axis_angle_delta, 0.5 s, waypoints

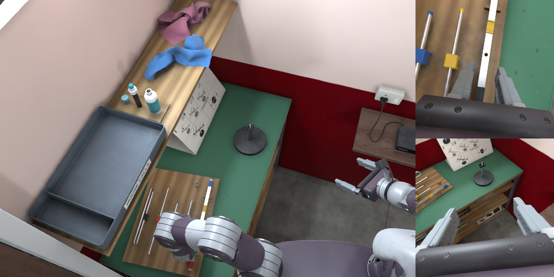R 355 -113 422, 64 51 -57, 67 -73 10, 94. L 262 419 69, 57 -10 -82, -18 -98 0, 38. Base. Camera -132 237 1475, 51 10 -86, 4 -100 -9

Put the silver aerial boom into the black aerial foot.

right position: 0.1 0.1 0.0
left position: 0.3 -0.1 -3.7
base: 0.0 0.0 0.0
